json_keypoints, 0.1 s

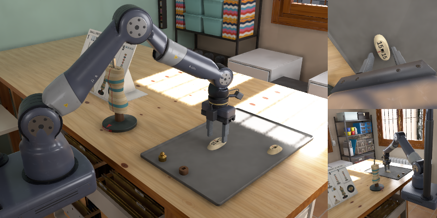R 584 -199 41, 0 0 -100, 6 -100 0, 53. Base. Camera -228 -888 647, 58 69 -43, 76 -65 -3
{"arm": {"points": [584.3, -198.7, 160.8, 582.1, -162.4, 40.7, 586.3, -235.2, 40.8]}, "base": [0.0, 0.0, 0.000]}

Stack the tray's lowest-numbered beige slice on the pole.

{"arm": {"points": [584.9, -199.0, 144.4, 582.5, -162.7, 24.3, 587.2, -235.5, 24.4]}, "base": [0.1, -0.1, 0.000]}
